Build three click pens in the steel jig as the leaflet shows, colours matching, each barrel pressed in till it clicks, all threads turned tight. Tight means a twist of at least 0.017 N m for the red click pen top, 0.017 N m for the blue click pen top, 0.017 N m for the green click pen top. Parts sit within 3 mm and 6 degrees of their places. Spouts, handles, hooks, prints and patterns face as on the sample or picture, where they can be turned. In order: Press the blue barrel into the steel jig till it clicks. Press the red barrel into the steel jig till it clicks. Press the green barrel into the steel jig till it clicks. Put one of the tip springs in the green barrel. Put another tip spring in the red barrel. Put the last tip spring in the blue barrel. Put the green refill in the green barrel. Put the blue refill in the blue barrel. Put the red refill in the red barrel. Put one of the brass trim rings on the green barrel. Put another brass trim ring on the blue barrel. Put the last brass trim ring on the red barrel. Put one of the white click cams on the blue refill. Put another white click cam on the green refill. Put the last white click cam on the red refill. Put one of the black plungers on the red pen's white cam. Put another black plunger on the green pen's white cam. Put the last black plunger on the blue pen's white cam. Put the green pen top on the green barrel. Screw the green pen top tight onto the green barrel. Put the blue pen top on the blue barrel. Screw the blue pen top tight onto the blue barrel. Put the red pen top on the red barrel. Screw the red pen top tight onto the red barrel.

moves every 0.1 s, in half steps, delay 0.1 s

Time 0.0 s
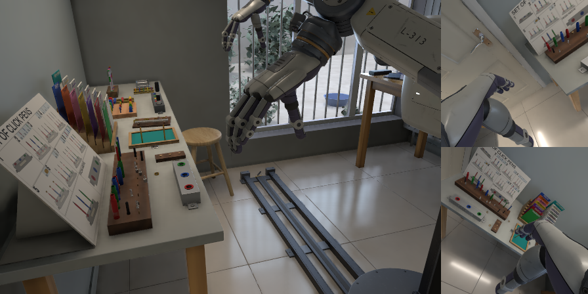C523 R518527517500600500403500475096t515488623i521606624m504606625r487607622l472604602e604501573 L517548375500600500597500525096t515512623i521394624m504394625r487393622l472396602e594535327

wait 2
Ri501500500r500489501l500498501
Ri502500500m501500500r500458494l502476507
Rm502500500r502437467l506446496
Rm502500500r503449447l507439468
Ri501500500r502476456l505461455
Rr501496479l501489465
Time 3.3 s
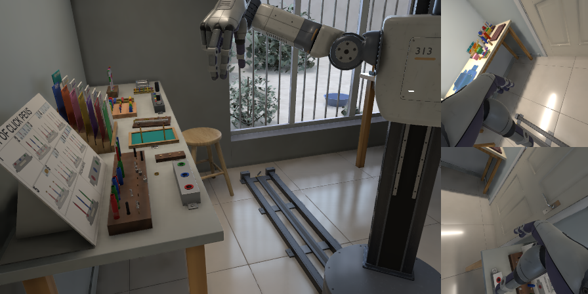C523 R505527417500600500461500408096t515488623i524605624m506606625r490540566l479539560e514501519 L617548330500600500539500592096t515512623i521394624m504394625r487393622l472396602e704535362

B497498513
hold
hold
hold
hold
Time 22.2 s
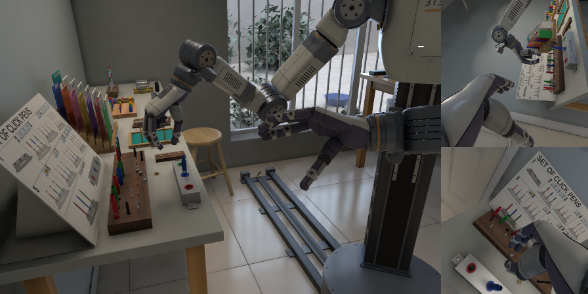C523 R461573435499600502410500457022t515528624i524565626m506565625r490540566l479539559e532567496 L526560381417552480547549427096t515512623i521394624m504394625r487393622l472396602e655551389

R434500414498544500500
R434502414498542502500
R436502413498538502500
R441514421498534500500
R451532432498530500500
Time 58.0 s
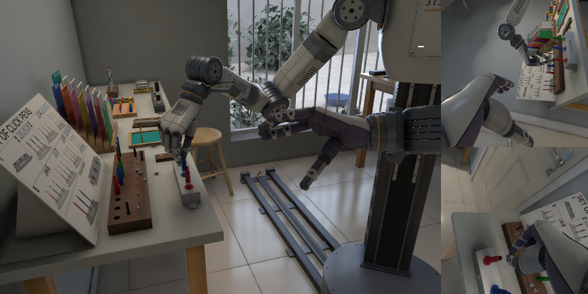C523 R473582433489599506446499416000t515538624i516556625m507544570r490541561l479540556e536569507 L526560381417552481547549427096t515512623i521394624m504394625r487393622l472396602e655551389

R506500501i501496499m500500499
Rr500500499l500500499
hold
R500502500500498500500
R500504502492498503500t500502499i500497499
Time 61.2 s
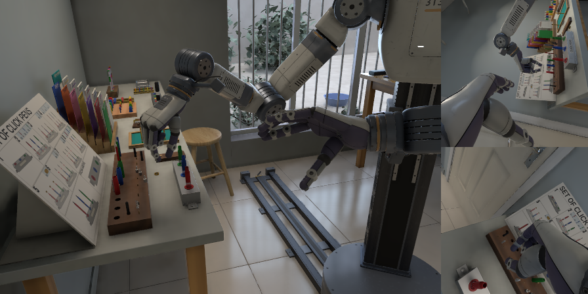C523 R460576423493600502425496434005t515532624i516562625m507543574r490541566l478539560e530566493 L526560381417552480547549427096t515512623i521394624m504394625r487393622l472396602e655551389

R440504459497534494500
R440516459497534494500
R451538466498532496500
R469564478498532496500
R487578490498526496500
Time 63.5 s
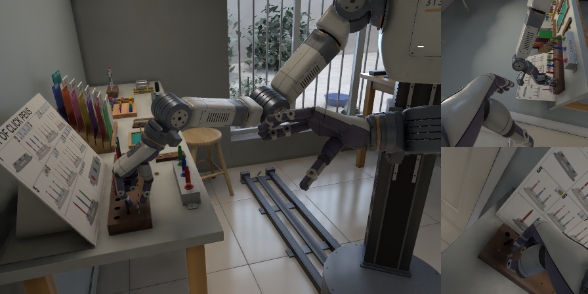C523 R447599413500600500406500466004t515533624i516561625m507543574r490541566l478539560e531565476 L526560381417552481547549427096t515512623i521394624m504394625r487393622l472396602e655551389

Rt500502499i500497499
Rt500504499i500496499m500500498r500500498l501500498
Rt500501500i500498500m499500500r500499500l501500500
R500490502t500503499i500497499m500500499r500500499l501500499
R502472502500498500500m500500498r500500498l500500498
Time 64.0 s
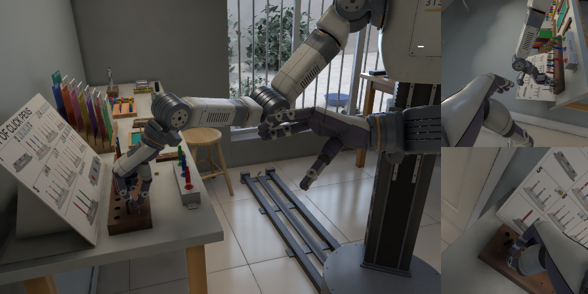C523 R447599413500600500406500466000t515537624i516555625m506543573r490540565l479539559e531565476 L526560381417552481547549427096t515512623i521394624m504394625r487393622l472396602e655551389

R510454513500490500500i501496499m500500497r500500497
R520444532500478500500m500500497r500500497l500500498
R530450549500470500500r500501498l500501498
R538466560500464500500i500497499m500501498
R540482563500462498500t501503500r500501499 L500500500
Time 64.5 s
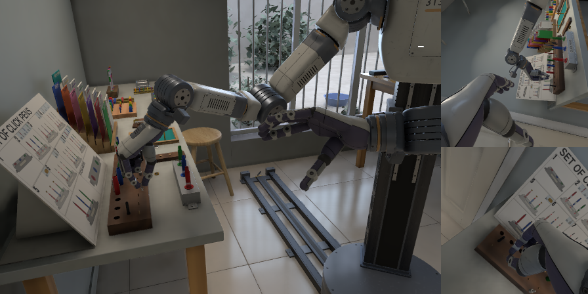C523 R451588420499600499412499452000t515537623i517554625m506543569r490541561l478540556e530566488 L526560381417552481547549427096t515512623i521394624m504394625r487393622l472396602e655551389

R540486563500462498500
R540486563500462500500
R540488563502462500500e521506566
R543486567502464500500
R545486571500466498500
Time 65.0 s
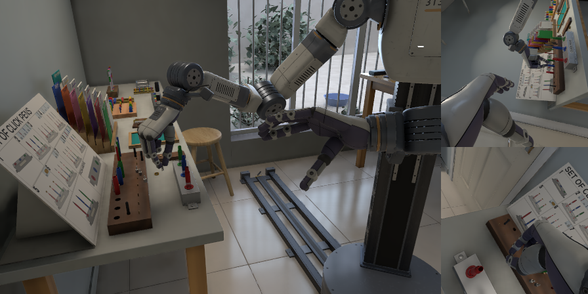C523 R461584436499600500433499426000t515537624i516554625m506544568r490541561l478541555e535568506 L526560381417552481547549427096t515512623i521394624m504394625r487393622l472396602e655551389

R543486569500472498500t500503499i500498499
R538488560500482498500m500499501
R525492539r500500501l501499501
R512498519t500503499i500497499
Rt500504499l501500500
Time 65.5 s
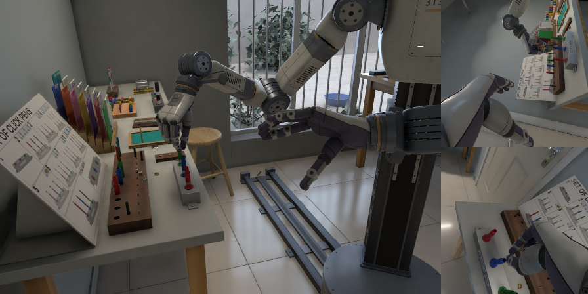C523 R470582450499600499446499416000t515537624i516554625m506544569r490541561l478540555e540568516 L526560381417552481547549427096t515512623i521394624m504394625r487393622l472396602e655551389

Rm500500499r500500499
hold
R500500500500498500500t501503499
R500504502496498501500
R501510504492500503500
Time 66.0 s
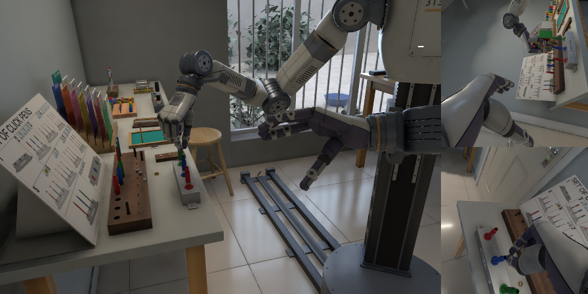C523 R471582450500600499447499415000t515538624i516555625m506543569r490541561l479540555e540568516 L526560381417552481547549427096t515512623i521394624m504394625r487393622l472396602e655551389

R500514502
R502514500
R500512500
R500512500
R500508500
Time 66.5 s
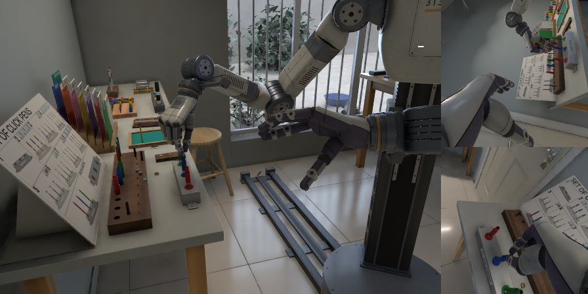C523 R471584450499600496447496416000t515538624i516555625m506543569r490541561l479540555e543570517 L526560381417552481547549427096t515512623i521394624m504394625r487393622l472396602e655551389

hold
hold
hold
Rt500502500i500498500
Rt500499500i500499500
Rt500498500i500502500
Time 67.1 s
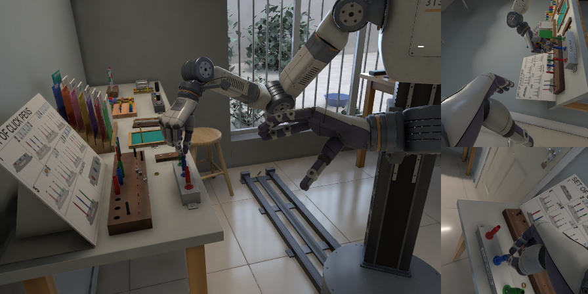C523 R471585450499600496446496416000t515538624i516555625m506543569r490541561l479540555e543570517 L526560381417552481547549427096t515512623i521394624m504394625r487393622l472396602e655551389

Rt500496500i499504500
Rt500496500i499505500
Ri499505500m500500501r500500501l500500501
Rt500498500m500500502r500500502l500500502
Ri500503500m500499503r500499503
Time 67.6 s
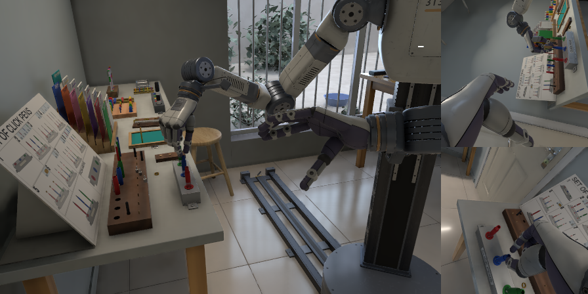C523 R471585450499600496446496416004t515533624i516560625m506543569r490541561l479540556e543570517 L526560381417552481547549427096t515512623i521394624m504394625r487393622l472396602e655551389

Rt500499500m500499503r500499503l500500502
Rm500500502r500500502
R493492505m500500502r500500502
R479474511500502500500m500501502l500499501
R457468524500506500500
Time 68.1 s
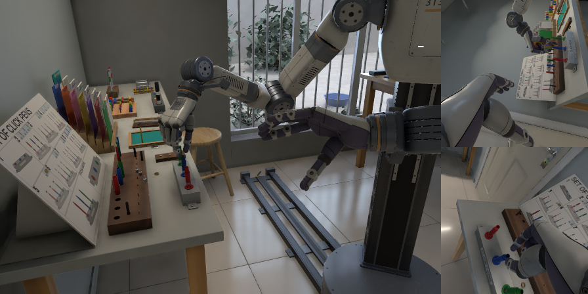C523 R470584451499600496446496416005t515532624i516562625m507543573r490540565l478540558e543570517 L526560381417552481547549427096t515512623i521394624m504394625r487393622l472396602e655551389

R430480537500512500500
R413494545502516498500l501500501
R407498548502518498500
R408498550502518500500
R410500550504518501500
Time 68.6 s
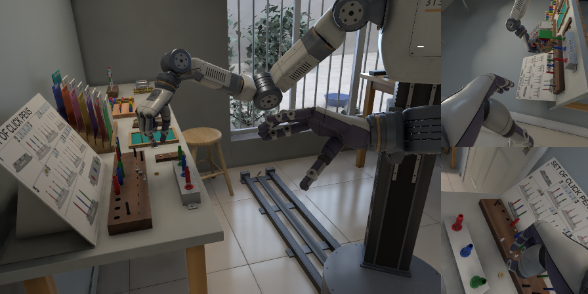C523 R449581462500600497436498423006t515532624i516562625m507544574r490540566l479539560e531561515 L526560381417552481547549427096t515512623i521394624m504394625r487393622l472396602e655551389

R408498550504520499500
R407498548502520500500
R411500548502516500500
R415500545502514502500
R424500540502510502500
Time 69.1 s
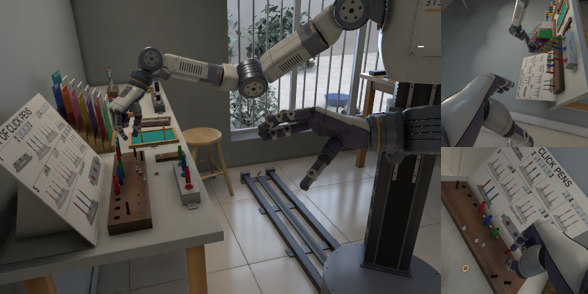C523 R426580474501600499425500434006t515532624i516562625m507544574r490540566l479539560e519549511 L526560381417552481547549427096t515512623i521394624m504394625r487393622l472396602e655551389

R440504532502506502500
R460506521
R481504509
hold
R500500500
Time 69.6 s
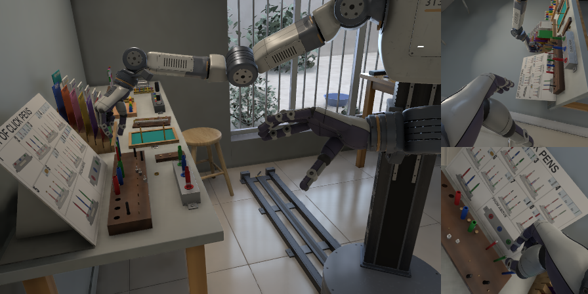C523 R417581479500600500423500436006t515532624i516562625m507544574r490540566l479539560e514541508 L526560381417552481547549427096t515512623i521394624m504394625r487393622l472396602e655551389

hold
R500504500
R500518500500502500500
R500534500
R500536500
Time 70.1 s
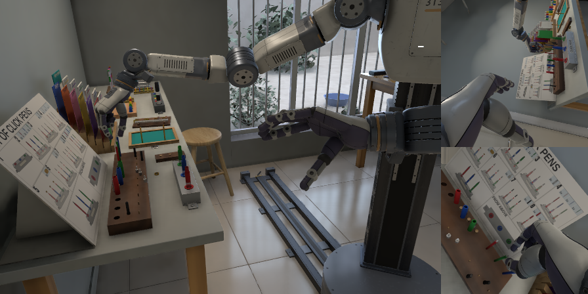C523 R417583479500600500423500436006t515532624i516562625m507544574r490540566l479539560e514542508 L526560381417552481547549427096t515512623i521394624m504394625r487393622l472396602e655551389

R500526498
R500512498
R500504500
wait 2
Rt500504500i500496500
hold
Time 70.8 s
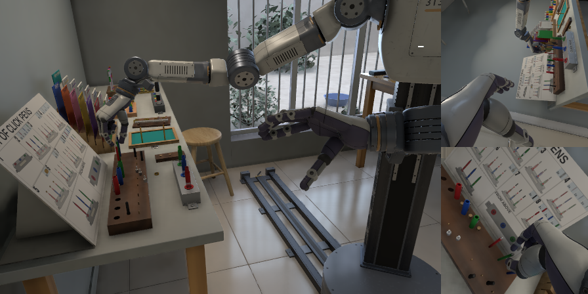C523 R417588479500600500423500436006t515532624i516562625m507544574r490540566l479539560e514543507 L526560381417552481547549427096t515512623i521394624m504394625r487393622l472396602e655551389

Rt500504500i500495500
Rt500501500i500498500
Rt500503499i500496499m500500498r500500498l500500498
Rt500501500i500498500m499500500r499500500l500499500
Rt500503499i500496499m500500498r500500498l500500499
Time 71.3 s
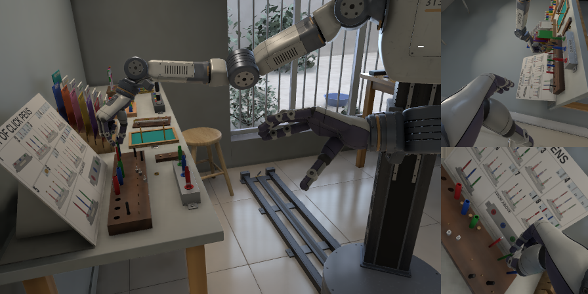C523 R417588479500600500423500436000t515537624i516556625m507544573r490540565l479539559e514543507 L526560381417552481547549427096t515512623i521394624m504394625r487393622l472396602e655551389

Rm500500497r500501498l500500498
R500492500t500504499r500500497
R500476500i500497499m500500497r500500497l500500498
R500454500500498500500r500501498l500501498
R502432500500496500500m500500498
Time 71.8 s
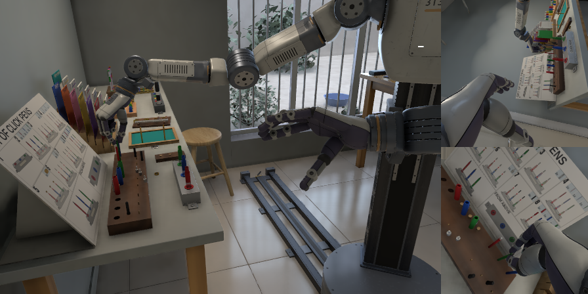C523 R417585479500600500423500436000t515537624i516555625m506544570r490540562l479539556e514542508 L526560381417552481547549427096t515512623i521394624m504394625r487393622l472396602e655551389

R514420496500490500500r500501499
R531416492498482500500
R557434487498476500500
R580460480498470500500
R594484478498468500500
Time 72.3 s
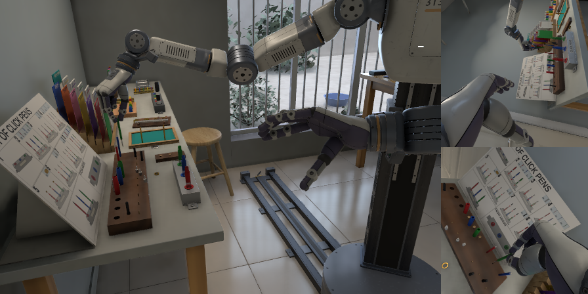C523 R425567477499600499432499426000t515537624i516555625m506544568r490541561l478540555e517544513 L526560381417552481547549427096t515512623i521394624m504394625r487393622l472396602e655551389

R596494478498466500500
R598496477498466500500
R600496475498466500500
R598496475498470498500
R592496476498474498500
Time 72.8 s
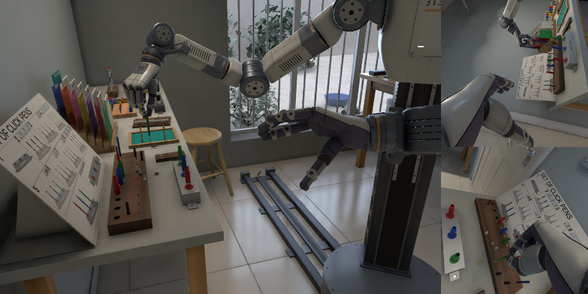C523 R449565471498600498456497410000t515537624i516555625m506544568r490541561l478540555e527556518 L526560381417552481547549427096t515512623i521394624m504394625r487393622l472396602e655551389

R582496479498480498500
R568498481498488498500
R545500488
R521500493
hold
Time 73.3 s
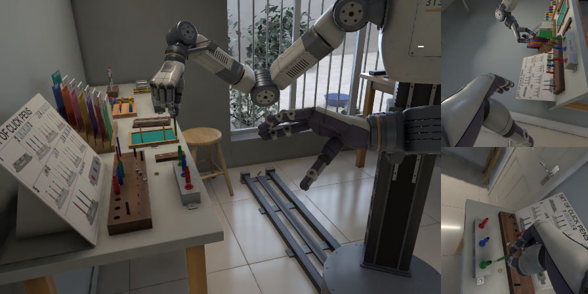C523 R465564467498600496466496406000t515537624i516555625m506544568r490541561l478540555e533561519 L526560381417552481547549427096t515512623i521394624m504394625r487393622l472396602e655551389

hold
hold
R504504501499498504500
R509508505495498507500
R507508505497500506500
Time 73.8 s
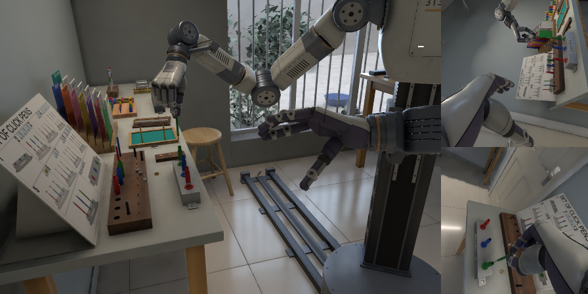C523 R466564467497600495467495406000t515537624i516555625m506544568r490541561l478540555e535563519 L526560381417552481547549427096t515512623i521394624m504394625r487393622l472396602e655551389

hold
R500500500
hold
hold
R500500498500500498500
R498502498501500496500
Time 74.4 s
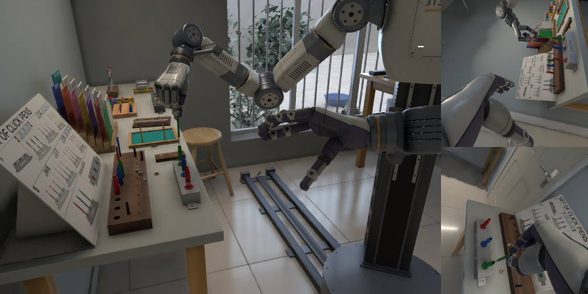C523 R467565467495600494467493406000t515537624i516555625m506544568r490541561l478540555e536564519 L526560381417552481547549427096t515512623i521394624m504394625r487393622l472396602e655551389

R498514498
R498530498502500500500t501503499
R500540500
R500536500
R500524500
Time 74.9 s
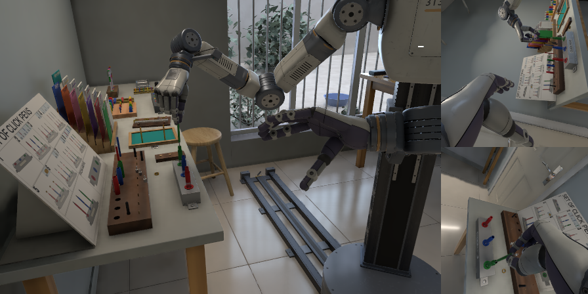C523 R467571467497600496467495406000t515537624i516555625m506544568r490541561l478540555e538565519 L526560381417552481547549427096t515512623i521394624m504394625r487393622l472396602e655551389

hold
hold
hold
R500518500
R500538500
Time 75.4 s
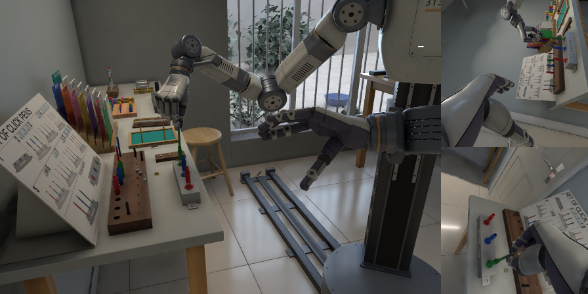C523 R467574467496600496467495406000t515537624i516555625m506544568r490541561l478540555e539566519 L526560381417552481547549427096t515512623i521394624m504394625r487393622l472396602e655551389

R500552500
R500550500
R500540500
R502530500
R500516500
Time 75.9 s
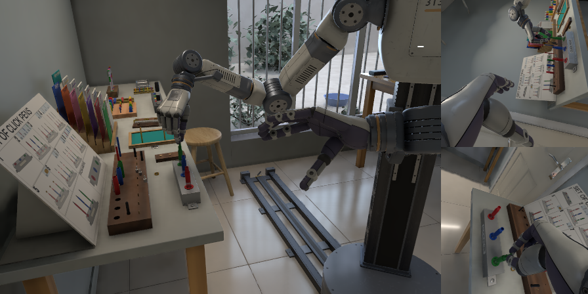C523 R467585467496600495467495406000t515538624i516555625m506544568r490541561l478540555e543569519 L526560381417552481547549427096t515512623i521394624m504394625r487393622l472396602e655551389

hold
R500500500
hold
hold
Rt500501500i500499500
Rt501500500i500499500
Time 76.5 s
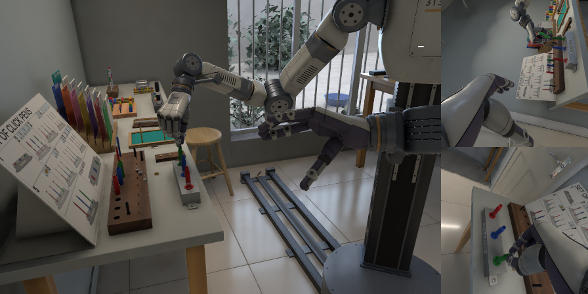C523 R467585467496600496467495406000t515537624i516555625m506544568r490541561l478540555e543569519 L526560381417552481547549427096t515512623i521394624m504394625r487393622l472396602e655551389

Rt500498500i500502500
Rt500496500i499504500
Rt500496500
Ri499504500m500500501r500500501l500500501
Ri500503500m500500502r500500502l500499502
